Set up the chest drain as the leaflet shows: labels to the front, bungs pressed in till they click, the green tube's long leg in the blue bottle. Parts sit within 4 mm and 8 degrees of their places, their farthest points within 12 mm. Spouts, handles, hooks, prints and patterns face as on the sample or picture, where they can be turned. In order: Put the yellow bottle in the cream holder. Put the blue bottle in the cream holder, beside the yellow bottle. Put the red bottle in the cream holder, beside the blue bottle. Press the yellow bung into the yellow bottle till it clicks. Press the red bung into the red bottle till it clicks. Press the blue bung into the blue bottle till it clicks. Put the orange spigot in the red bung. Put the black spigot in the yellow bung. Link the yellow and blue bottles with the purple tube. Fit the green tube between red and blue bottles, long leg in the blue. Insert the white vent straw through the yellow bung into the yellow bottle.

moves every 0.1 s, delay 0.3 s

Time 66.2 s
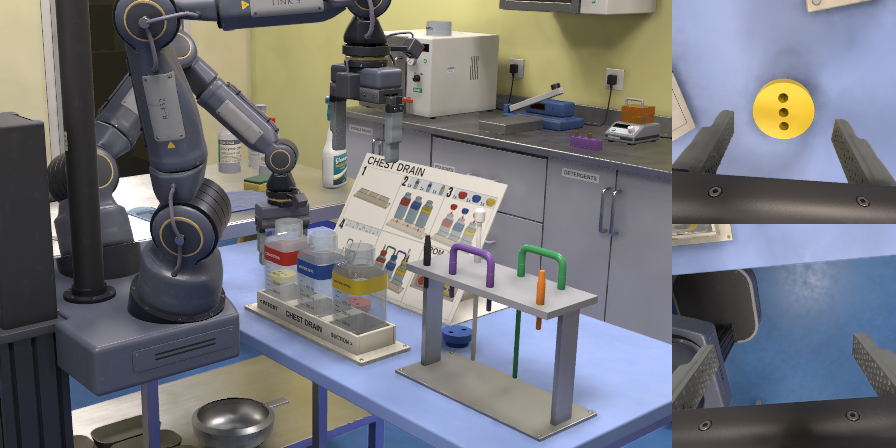C515 R511570603500600500563500422110e433518602 L471659754500600499408500460080e413548756

L499500500
L499506500
L500512500
L500515500
L499515500
L499515500
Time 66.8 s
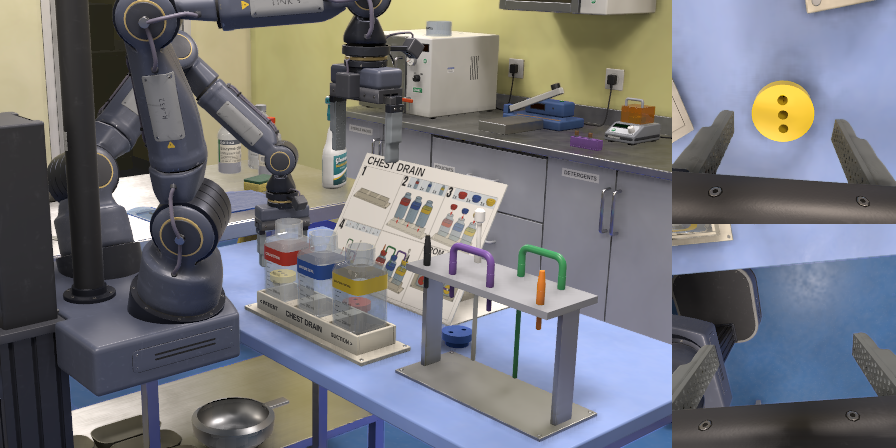C515 R511570603500600500563500422110e433518602 L471661754500600499408500460080e414548756

L499513500
L499508500
hold
hold
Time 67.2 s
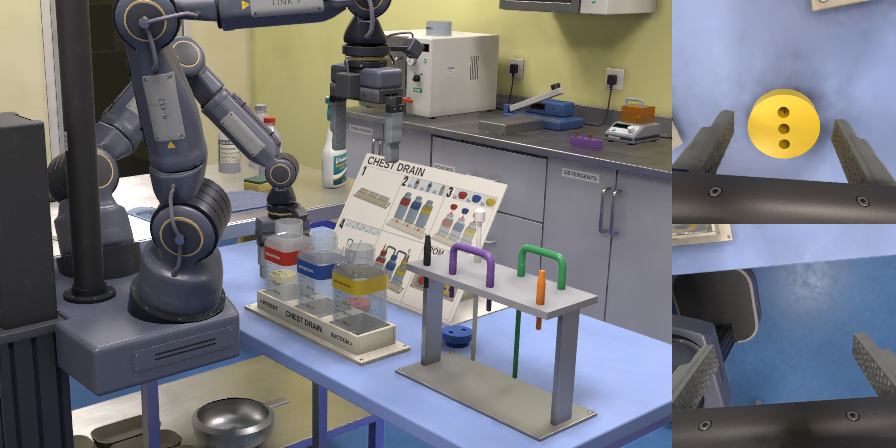C515 R511570603500600500563500422110e433518602 L471667754500600499408500460080e417552758

hold
L499499499501500500467
hold
hold
hold
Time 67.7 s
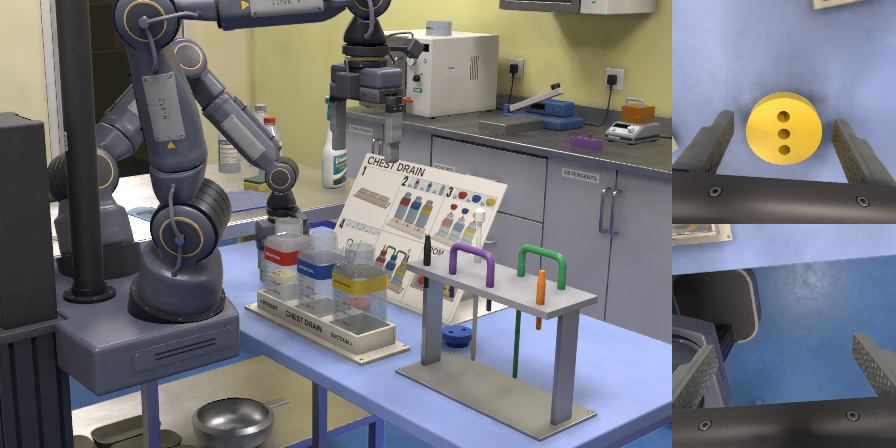C515 R511570603500600500563500422110e433518602 L471669754500600499408500460080e418553758

hold
hold
L499495500
L499488500
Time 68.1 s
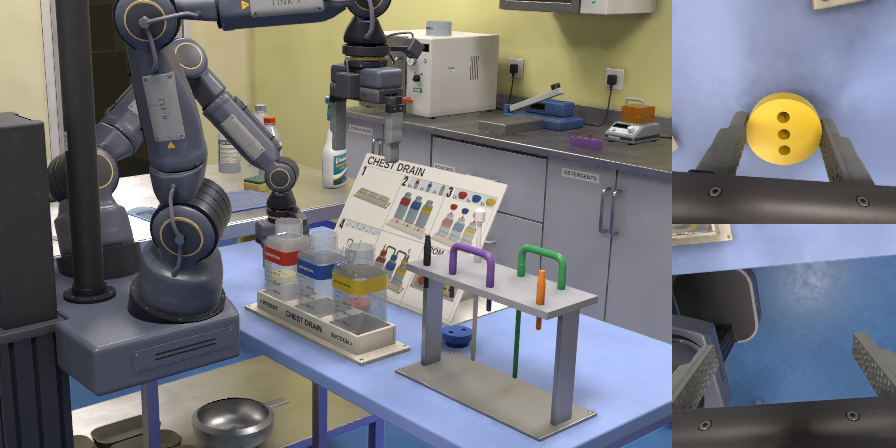C515 R511570603500600500563500422110e433518602 L471669754500600500408500460056e418553757

L499482500
L499478499
L499482499
L499491499
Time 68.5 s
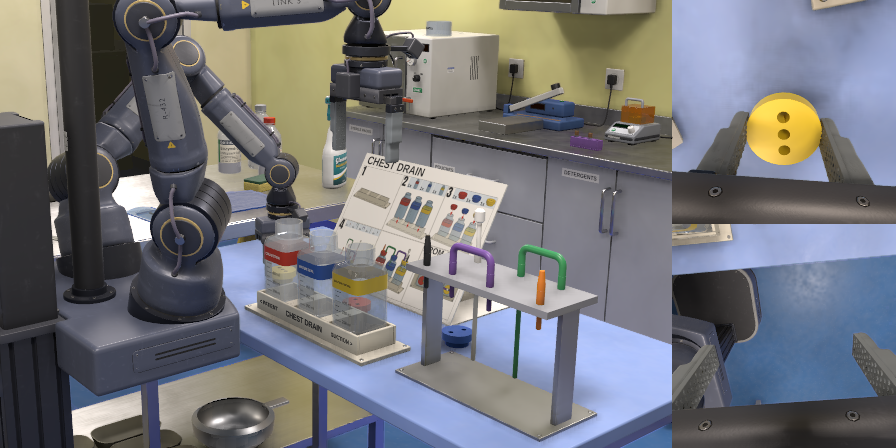C515 R511570603500600500563500422110e433518602 L471667754500600500408500460056e417551757

hold
hold
hold
hold
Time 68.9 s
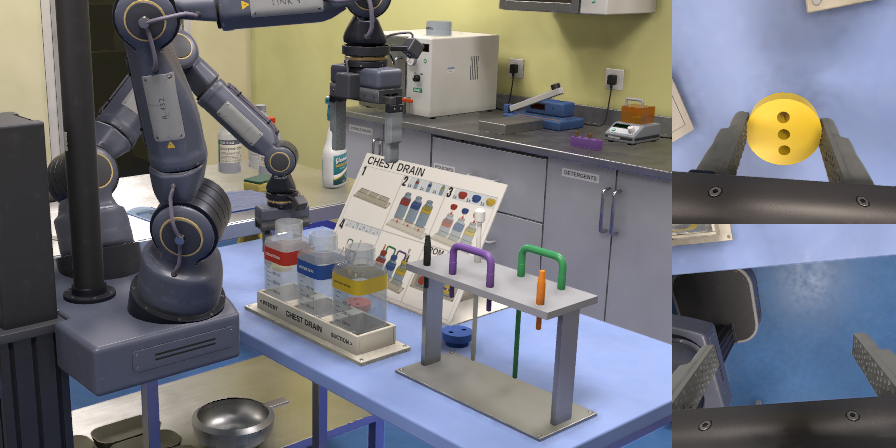C515 R511570603500600500563500422110e433518602 L471660754500600500408500460056e414548756

L506488494500499500500
L514475486
L525469474500499500500
L534469466500498500500
L540470460500498500500
L540472460500498500500
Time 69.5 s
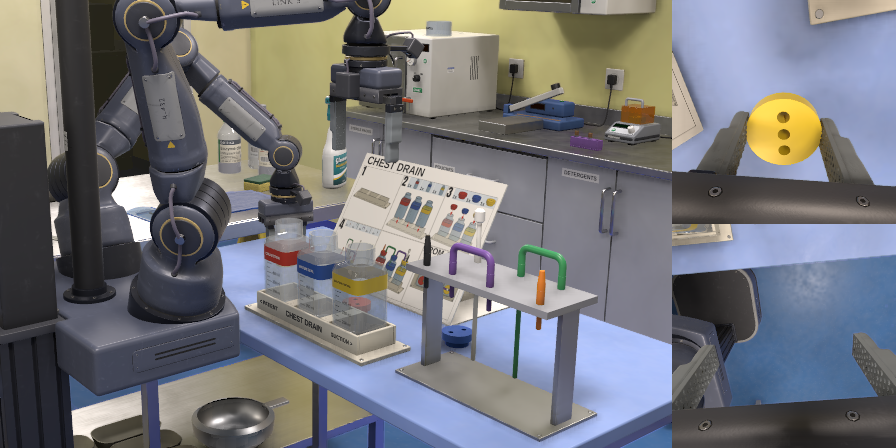C515 R511570603500600500563500422110e433518602 L474655751500600500409500459056e414546754

L540473459500498500500
L540472458500497499500
L539472458500497499500
L537471456
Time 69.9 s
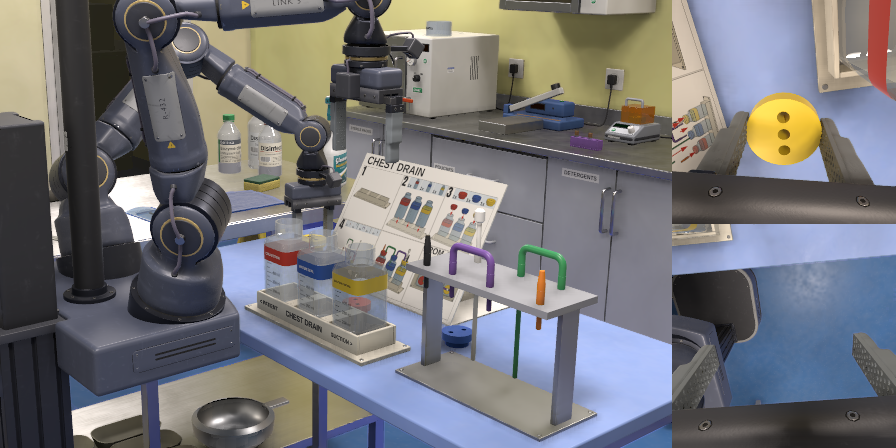C515 R511570603500600500563500422110e433518602 L490642735500600500410500457056e423544745

L532471454500498500500
L528471452500497500500
L521471449499497499500
L513472446500498499500
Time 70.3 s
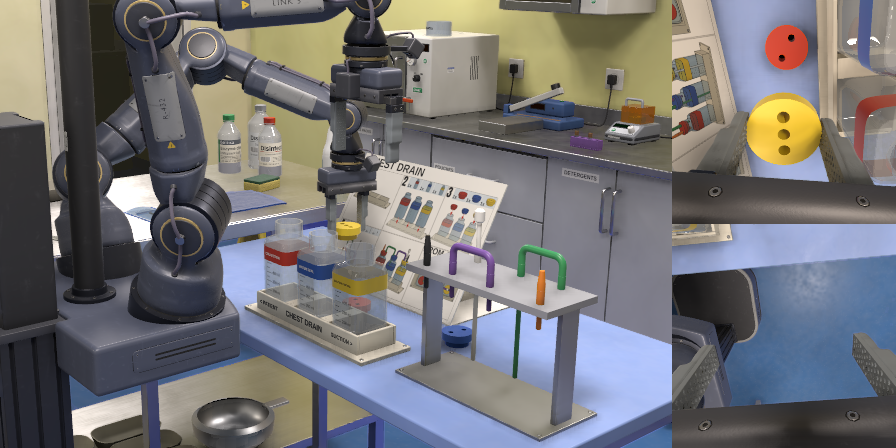C515 R511570603500600500563500422110e433518602 L508630716500600500412500453056e435546732

L501473444500498500500
L492476442500498500500
L486487445500498499500
L485499450499498499500e500497481
